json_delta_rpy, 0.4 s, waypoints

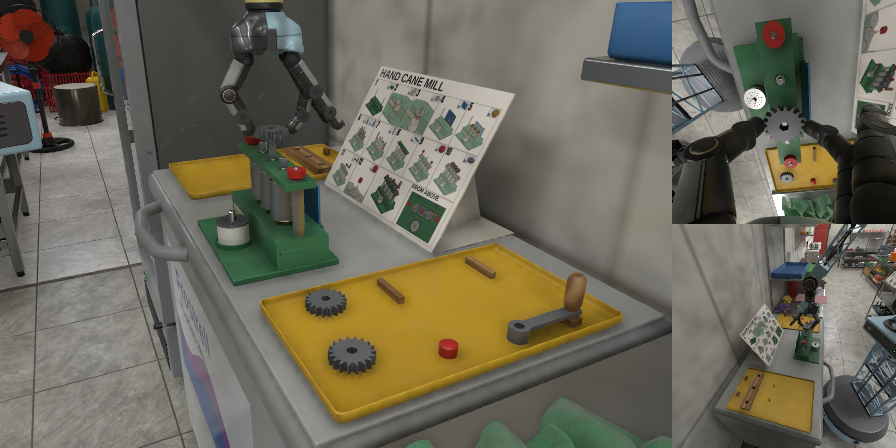R 508 -201 1080, 0 -1 -100, 86 -51 0, 51, tips 0 -38 176, 30 106 172, 0 36 178, -30 108 170. Base. Camera -67 -924 1286, 65 65 -39, 70 -71 0

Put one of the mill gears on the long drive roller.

{"arm": {"position": {"x": 0.0, "y": -0.7, "z": -9.4}, "grip": 0.24, "thumb": {"thumb_x": 0.0, "thumb_y": 13.8, "thumb_z": -3.0}, "index": {"index_x": 0.0, "index_y": 1.5, "index_z": -0.7}, "middle": {"middle_x": 0.0, "middle_y": -21.0, "middle_z": -5.2}, "ring": {"ring_x": 0.0, "ring_y": 0.5, "ring_z": -0.5}}}
